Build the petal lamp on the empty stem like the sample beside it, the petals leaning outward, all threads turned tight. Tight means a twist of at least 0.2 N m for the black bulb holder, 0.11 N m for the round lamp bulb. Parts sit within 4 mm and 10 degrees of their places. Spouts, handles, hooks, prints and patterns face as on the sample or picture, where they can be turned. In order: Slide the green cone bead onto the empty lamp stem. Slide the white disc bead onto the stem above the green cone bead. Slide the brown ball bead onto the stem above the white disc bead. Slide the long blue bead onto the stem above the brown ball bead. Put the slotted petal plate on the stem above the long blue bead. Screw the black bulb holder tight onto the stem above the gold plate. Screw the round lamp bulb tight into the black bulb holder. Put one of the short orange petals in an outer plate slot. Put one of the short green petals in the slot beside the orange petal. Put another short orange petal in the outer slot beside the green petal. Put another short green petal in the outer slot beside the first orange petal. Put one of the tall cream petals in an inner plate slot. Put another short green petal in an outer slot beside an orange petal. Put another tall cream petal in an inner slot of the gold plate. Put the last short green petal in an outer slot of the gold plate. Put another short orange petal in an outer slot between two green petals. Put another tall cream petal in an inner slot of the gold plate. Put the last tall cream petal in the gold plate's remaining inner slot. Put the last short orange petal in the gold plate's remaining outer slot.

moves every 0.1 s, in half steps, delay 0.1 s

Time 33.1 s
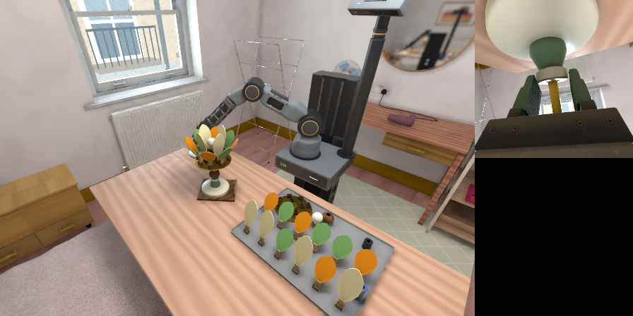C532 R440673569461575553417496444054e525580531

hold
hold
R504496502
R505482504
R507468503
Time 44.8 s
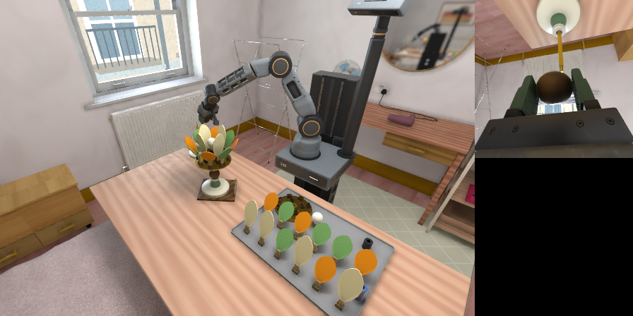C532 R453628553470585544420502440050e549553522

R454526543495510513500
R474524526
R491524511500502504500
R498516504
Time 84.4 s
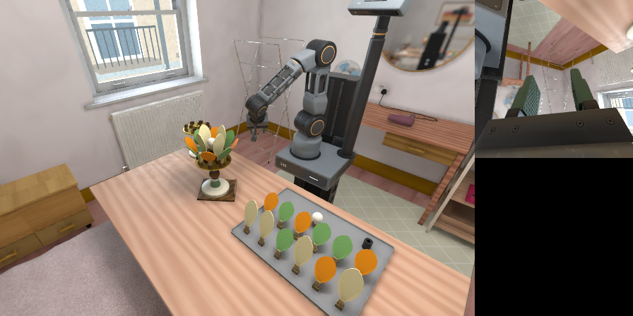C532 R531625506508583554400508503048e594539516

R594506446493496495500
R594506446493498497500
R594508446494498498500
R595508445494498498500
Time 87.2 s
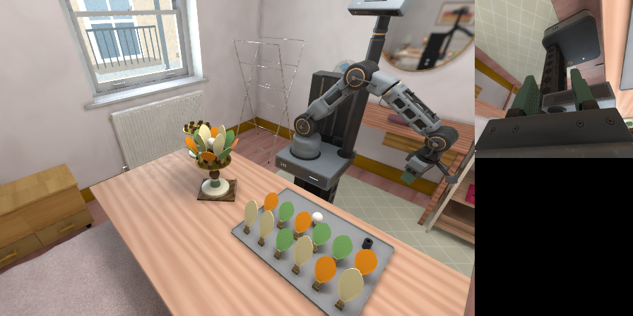C532 R674640428500598518416510446048e625556479

R605518457484472497500
R605520457484472497500
R600518459484472497500
R594516463484474496500
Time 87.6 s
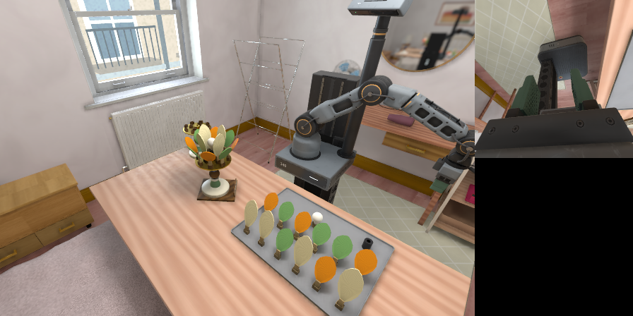C532 R696643419499600507429504429048e639570474

R578514470486480496500
R555512478490486498500
R533508488494492498500
R513504495498496499500
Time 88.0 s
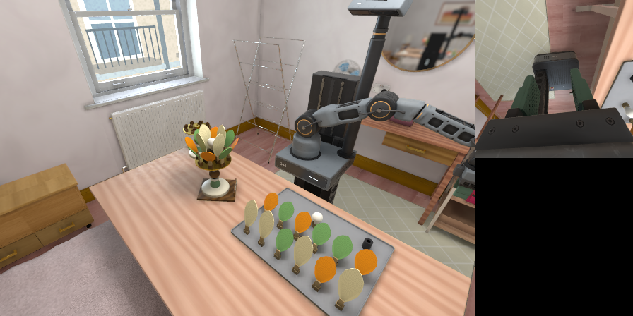C532 R708645415500600500438500422048e646582471

hold
hold
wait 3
R502504501
hold
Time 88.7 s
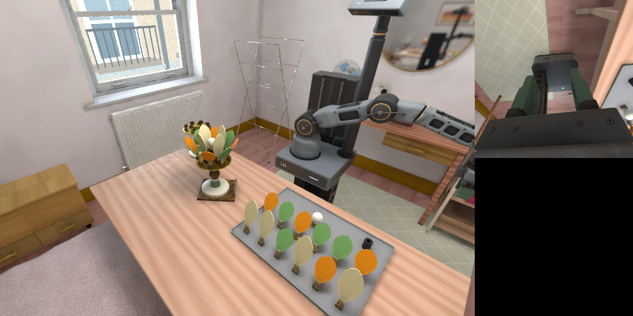C532 R708645414500600500438500421048e646583471

hold
hold
B500500498
R502502501 B500500493
B501500486
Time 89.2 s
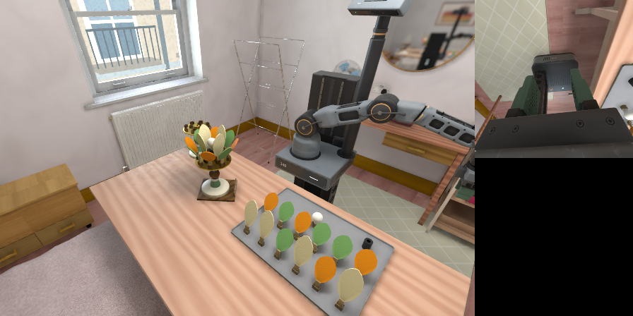C532 R708645414500600500438500422048e646583470

B501500477
R498502499 B501500469
B502500462
B503500457
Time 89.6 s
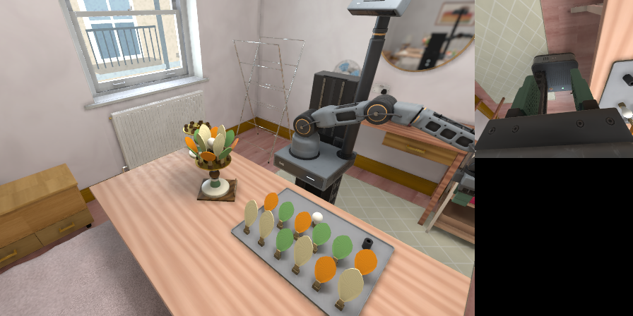C532 R697645404500600500431500427048e641583466

B503500451
R502502501 B502500445
B502500439
B503500434
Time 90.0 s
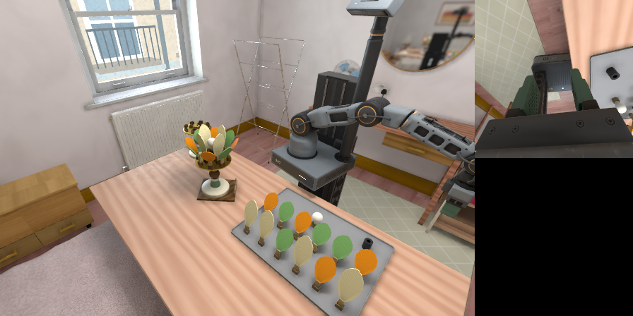C532 R675645390500600500421500439048e630583460

R500500500 B503499425
B502499418
B502500415
R502502502 B503500416
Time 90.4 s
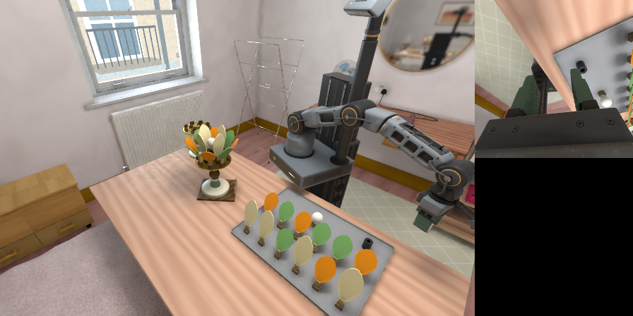C532 R641645376500600500409500459048e613583455

B504500416
B505499416
B506499416
B505499417
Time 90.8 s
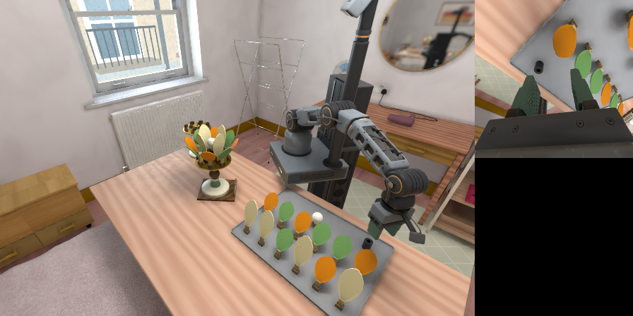C532 R601645369500600500401500483048e593583453

B504499417
B504499419
B505499421
R492482546 B505499423
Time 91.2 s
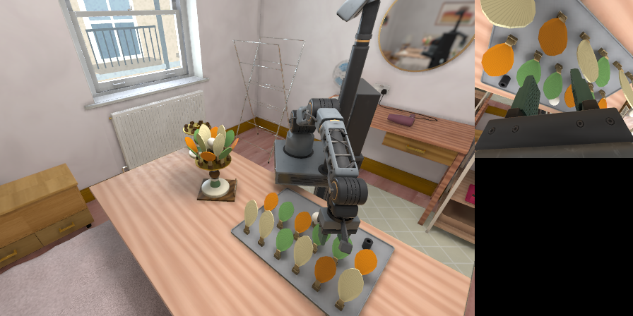C532 R559643367499600496400500508048e573573462

R515520559 B504499429
B503500434
R508562522517502496500 B502500437
R512538522 B502499441
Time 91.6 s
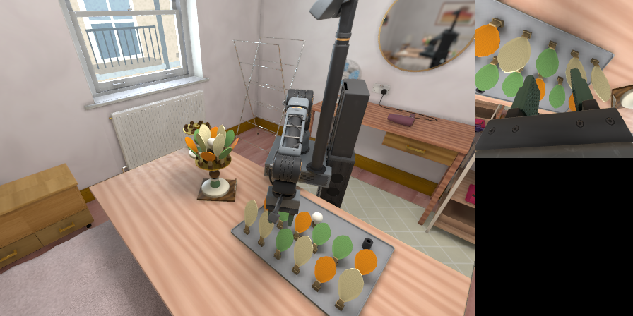C532 R528645383500600499404500529048e559574468

R513514530507500499500 B502499447
R510514525 B502499454
B502500461
B501500468
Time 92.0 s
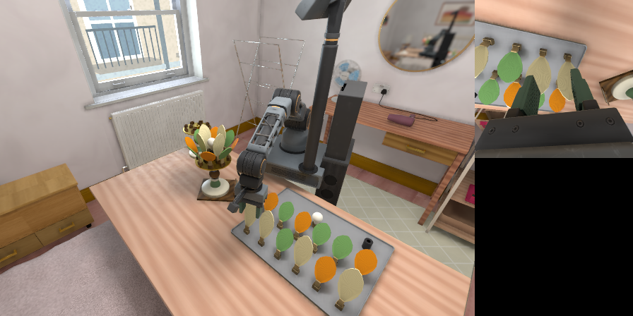C532 R509646395500600501409500542048e550574474

B501500475
B501500481
B500500489
R512512515 B500500497
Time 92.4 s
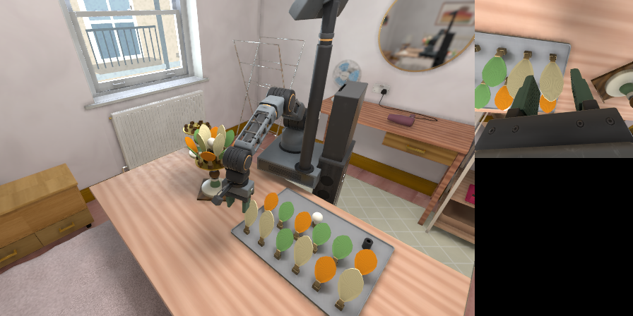C532 R501645401500600501412500548048e547574477

B502500506
B504500515
B506500525
R510512514504498498500 B508500534
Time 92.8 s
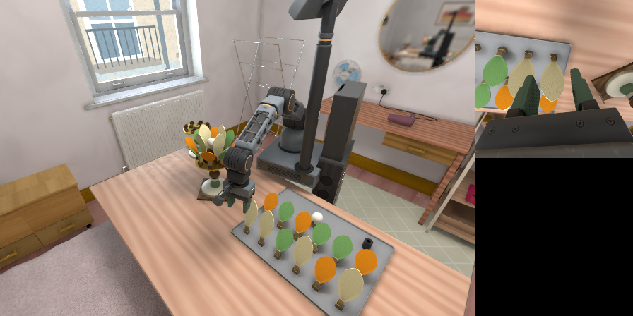C532 R505645399500600501410500544048e548574476

R510512514 B511500542
R509512514 B513500549
R510512516 B515500556
B517501564
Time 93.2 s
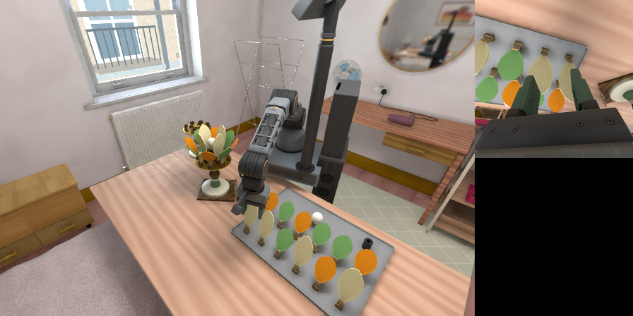C532 R518645390500600501405500531048e550574473

R508512515 B519501570
B520501575
B521501578
B522502583
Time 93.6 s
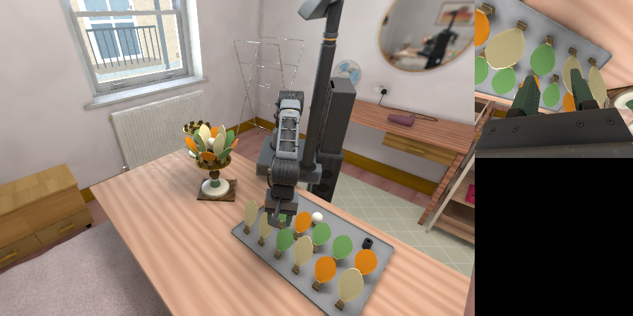C532 R541645381500600501401500510048e555574469

B523502585
R503512517 B523502585
B522502584
B522502584
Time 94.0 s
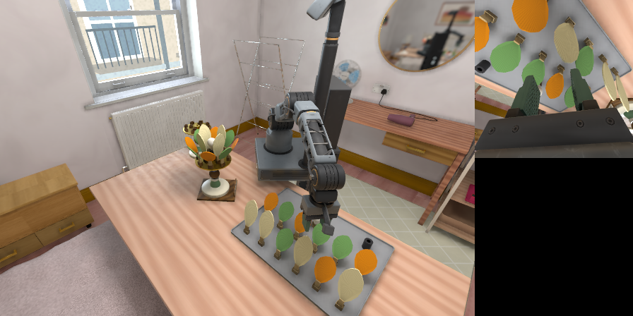C532 R570645377500600501401500485048e561575466

B522502581
B521501578
B520501574
B519501570
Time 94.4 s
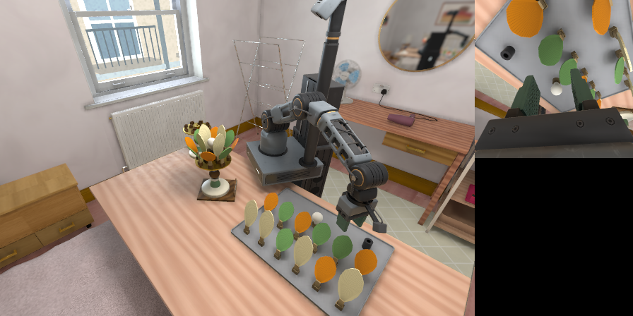C532 R596645380499600501407500463048e568575464

B518501564
B516501557
B513501550
R492512514 B511501542
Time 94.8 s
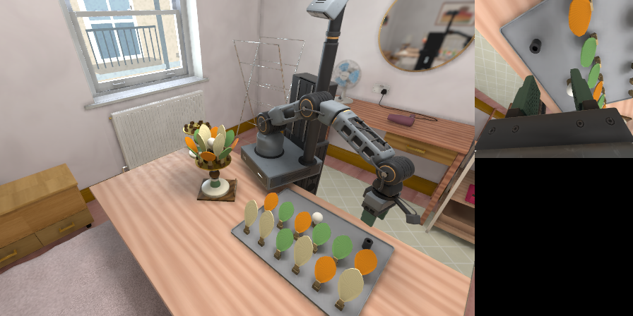C532 R616645386499600501415500447048e573575464

B509501532
R487512513 B507500523
B505500514
B502500506
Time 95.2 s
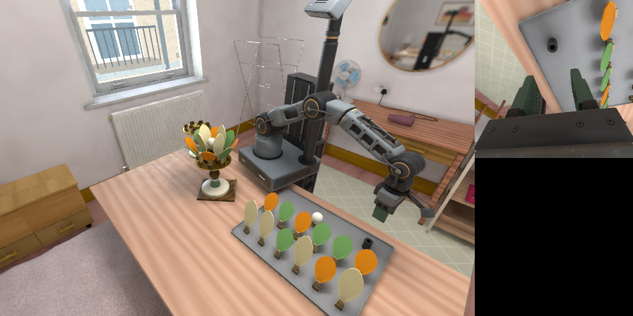C532 R624645390499600500420500440048e575575464

hold
hold
hold
R490528515 B500500500
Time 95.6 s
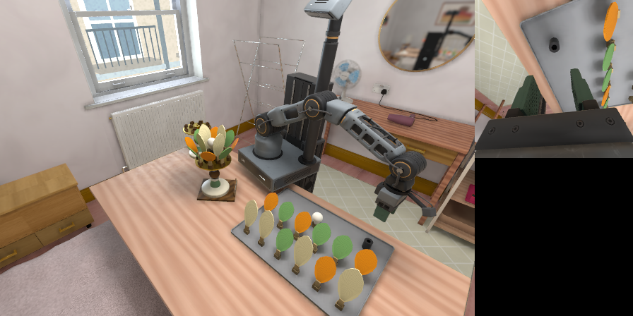C532 R624645390499600500420500440048e575575464

R490544515502500500500
R490562513500500500500
R490570513
R492572511500500500500
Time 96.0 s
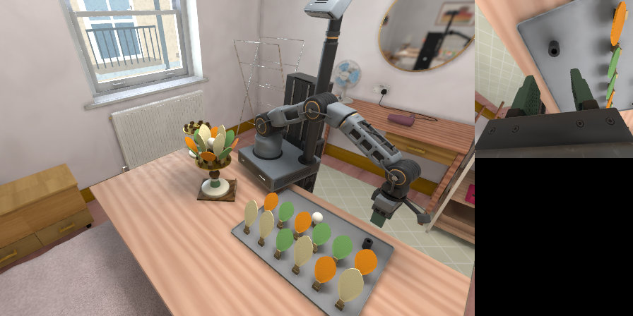C532 R623656390500600500420500440048e576577462

R495570509
R493570509
R493568509498502498500
R495564507
